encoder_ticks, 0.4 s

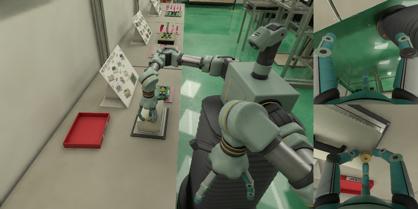R joints 90 31 -90 105 -126 110 147, 479 -120 109, 0 0 -100, 32 95 0, 38, tips 0 -27 146, 24 14 147, -24 13 147. L joints 149 77 -113 122 -119 147 -101, 299 397 311, 0 0 -100, 0 -100 0, 142, tips 0 82 147, 71 -41 147, -71 -41 147. Torso joints 357. Base. Camera 504 694 823, -7 -79 -61, -100 7 1
3077,2401,1028,3245,619,3302,3724,38,0,-27,146,24,14,147,-24,13,147,3739,2922,766,3432,689,3720,897,142,0,82,147,71,-41,147,-71,-41,147,357,0,0,2048

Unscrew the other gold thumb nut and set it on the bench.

3074,2402,1033,3243,618,3304,3744,32,0,-23,147,20,12,147,-19,11,147,3739,2922,766,3432,689,3720,897,142,0,82,147,71,-41,147,-71,-41,147,357,0,0,2048
